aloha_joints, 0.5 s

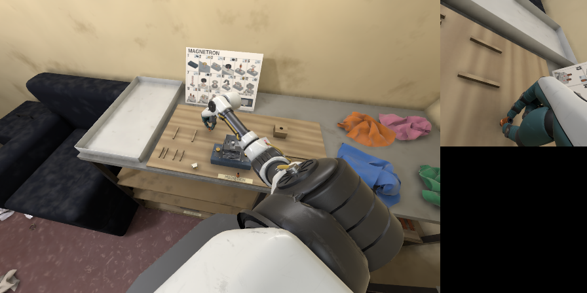R joints 22 29 79 42 -67 -24, 540 -403 42, 1 0 -100, 96 29 1, 1, tips 15 34 124, 16 57 125, 6 43 72, -10 40 64, -21 39 58. Torso joints 442. Base. Head -41 53. Camera 48 -53 677, 45 -39 -80, -65 -76 0
[0.379, 0.506, 1.376, 0.726, -1.170, -0.413, 0.01, 0.015, 0.034, 0.124, 0.016, 0.057, 0.125, 0.006, 0.043, 0.072, -0.010, 0.040, 0.064, -0.021, 0.039, 0.058, 0.442, 0.000, 0.000, 0.000, -0.710, 0.926]

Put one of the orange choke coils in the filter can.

[0.377, 0.530, 1.445, 0.723, -1.218, -0.349, 0.00, 0.016, 0.046, 0.121, 0.018, 0.046, 0.122, 0.006, 0.044, 0.067, -0.010, 0.040, 0.060, -0.021, 0.039, 0.054, 0.442, 0.000, 0.000, 0.000, -0.709, 0.926]
